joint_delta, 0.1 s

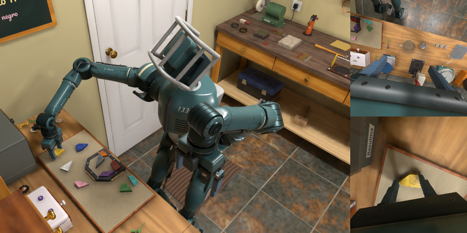R joints 99 59 -120 83 -82 68 77, 492 -403 37, 0 0 -100, -82 -57 0, 53. L joints 163 34 -145 62 -43 115 -170, 407 363 516, 0 0 -100, 0 100 0, 110. Torso joints 422. Base. Camera 797 626 1161, -55 -49 -68, -70 72 4

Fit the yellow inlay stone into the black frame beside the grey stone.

R500500500500500500500495 B500500500
